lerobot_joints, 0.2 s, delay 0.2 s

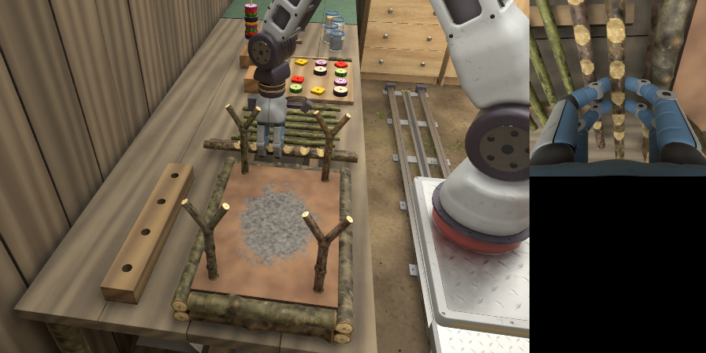R joints 26 31 120 0 29 -116, 707 -205 858, -1 0 -100, -1 100 0, 15, tips 19 -15 146, 18 16 146, -18 16 146, -18 -15 146. Torso joints 397. Camera 590 629 1435, 12 -78 -62, -99 -16 0
{"j1.pos": 25.9, "j2.pos": 31.0, "j3.pos": 120.3, "j4.pos": -0.4, "j5.pos": 29.0, "j6.pos": -116.0, "grip.pos": 12, "thumb_x.pos": 18.6, "thumb_y.pos": -15.3, "thumb_z.pos": 146.3, "index_x.pos": 18.4, "index_y.pos": 15.9, "index_z.pos": 146.4, "middle_x.pos": -18.4, "middle_y.pos": 16.0, "middle_z.pos": 146.0, "ring_x.pos": -18.4, "ring_y.pos": -15.3, "ring_z.pos": 145.9, "t1.pos": 396.9}

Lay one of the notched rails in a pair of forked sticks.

{"j1.pos": 24.8, "j2.pos": 19.0, "j3.pos": 116.8, "j4.pos": -0.3, "j5.pos": 44.6, "j6.pos": -115.0, "grip.pos": 1, "thumb_x.pos": 18.6, "thumb_y.pos": 1.4, "thumb_z.pos": 138.9, "index_x.pos": 18.4, "index_y.pos": -7.5, "index_z.pos": 135.4, "middle_x.pos": -18.4, "middle_y.pos": -5.9, "middle_z.pos": 136.0, "ring_x.pos": -18.4, "ring_y.pos": 6.1, "ring_z.pos": 135.7, "t1.pos": 396.9}
